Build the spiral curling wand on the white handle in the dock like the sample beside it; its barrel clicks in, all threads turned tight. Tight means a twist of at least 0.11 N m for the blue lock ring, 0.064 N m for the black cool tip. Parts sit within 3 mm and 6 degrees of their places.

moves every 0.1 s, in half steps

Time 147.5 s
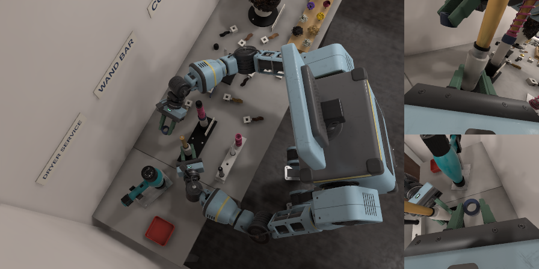C571 R420887383461569439416500554035e508864452 L442907371482524595598500518033e519886283

R494400500500508500500
R494408500500508500500
R496422499500508500500
R497446500e489478492
R497466500500502500500
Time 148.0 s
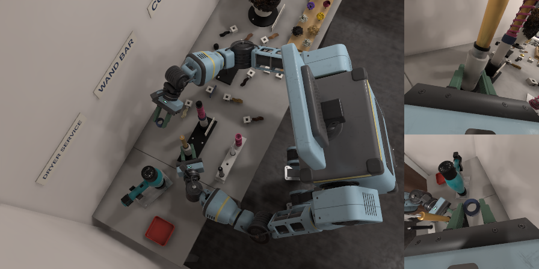C571 R419864383457569442420500560035e504854452 L442907371482524595598500518033e519886283

R497486500
hold
hold
hold
R501498499e499484510
Re499468521
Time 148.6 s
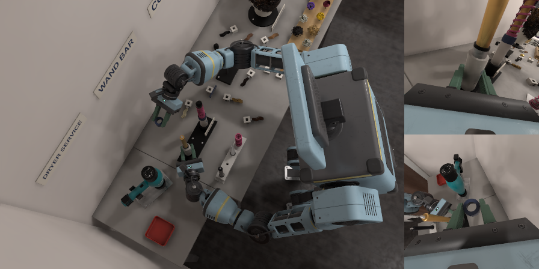C571 R418863383457569442420500560035e504852452 L442907371482524595598500518033e519885283

R500500500e500460525
Re500458523
Re501460518
Re501460516
Re500456514
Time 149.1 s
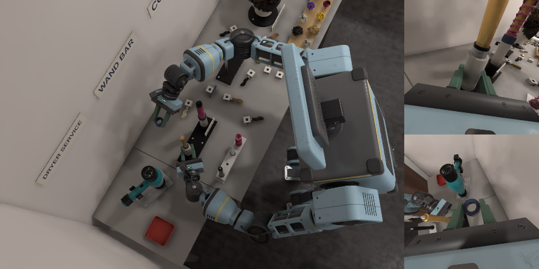C571 R418862383456569442420500560035e504841458 L442907371482524595598500518033e519886283

R501500499e500458511
Re500460508
Re500460506
Re501460504
R500500500e503458503
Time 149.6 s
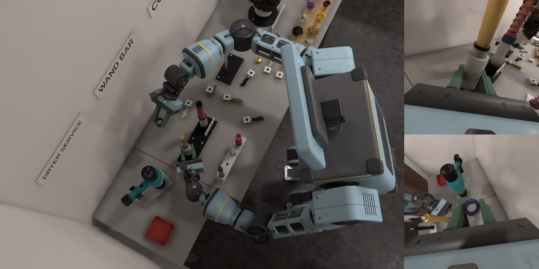C571 R418862382456569442420499560035e505830460 L442907371482524595598500518033e519886283

R500500500500500497500e503464500
Re501478499
R500500500500500500500
hold
hold
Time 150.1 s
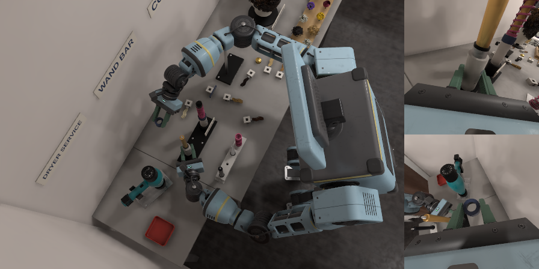C571 R418862383457569442420500560035e505825460 L442907371482524595598500518033e519885283

hold
R503492492500506500500
R507484484500512500500
R513468470500524500500
R520458460501534499500
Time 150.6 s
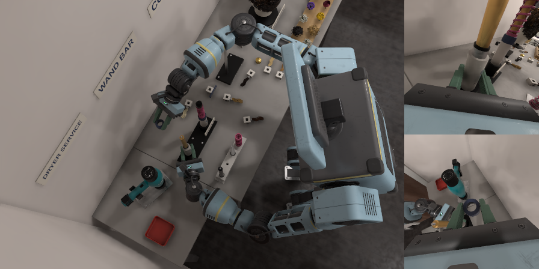C571 R420857378450569448429500570035e505821459 L442907371482524595598500518033e519885283

R530456456503540500500e499448482
R535462459501542499500e496464476
R544470462501548499500e490476473
R555470464500554500500e486480463
R568486471500556500500
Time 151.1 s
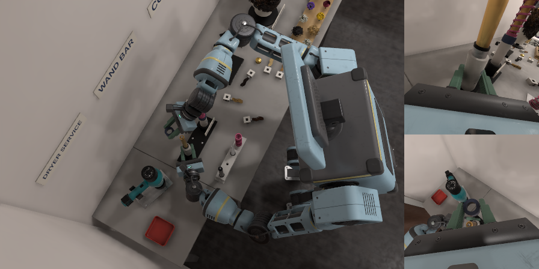C571 R433848367433569475464500593035e503811452 L442907371482524595598500518033e519886283

R578498479500556500500
R579514488501554499500
R575522495501546499500
R559522500500534500500
R540518503500524500500
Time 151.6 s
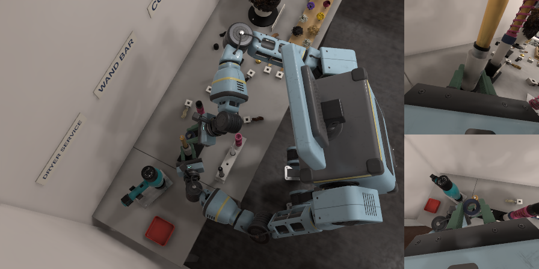C571 R451852365427569503504500600035e500807441 L442907371482524595598500518033e519886283

R523512503501514499500
hold
R503502500
hold
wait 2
R494502500
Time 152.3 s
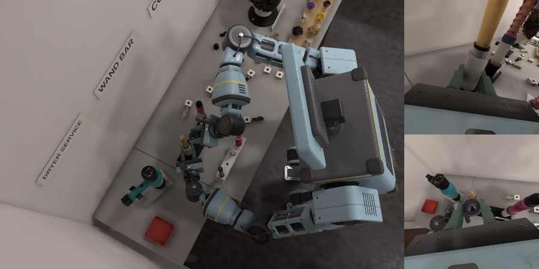C571 R453853365428569506508500600035e499807438 L442907371482524595598500518033e519886283

R486504500499500499500
R475506503
R463506506e500502503
R456506507
R455508506
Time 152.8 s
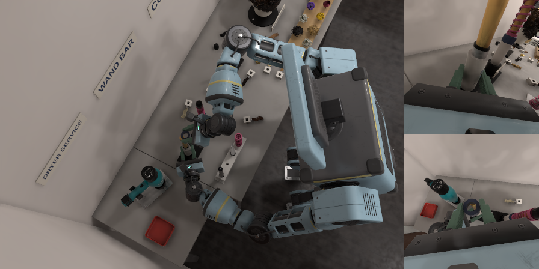C571 R444854366429570506508500600035e499808439 L442907371482524595598500518033e519885283

R467524504
R483536503
R494546500
R497552500
R500558500
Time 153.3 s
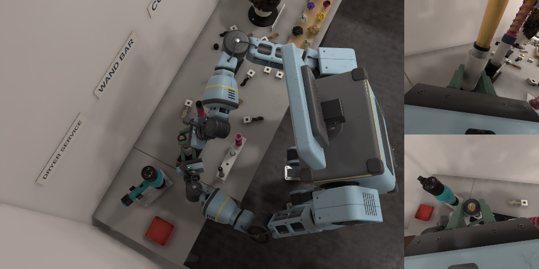C571 R440866367428570506508500600035e497815438 L442907371482524595598500518033e519885283

R500568500e494528497
R500574500
R500574500
R500570500
R500558500
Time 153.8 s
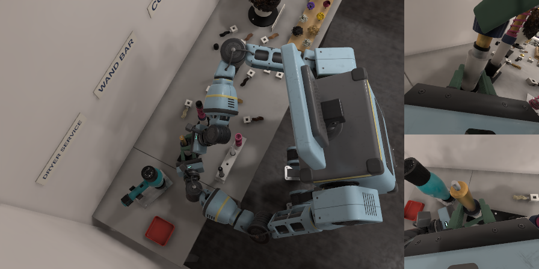C571 R440885367428570506508500600035e496825437 L442907371482524595598500518033e519885283

R501542499
R501530499
R500518500
R501518501
hold
hold
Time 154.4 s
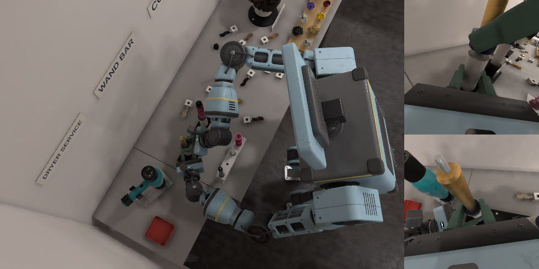C571 R440889367427568506508500600035e495828436 L442907371482524595598500519033e519885283

hold
R501510501499500496500
R501502501e500492500
hold
R500502500
R499504501
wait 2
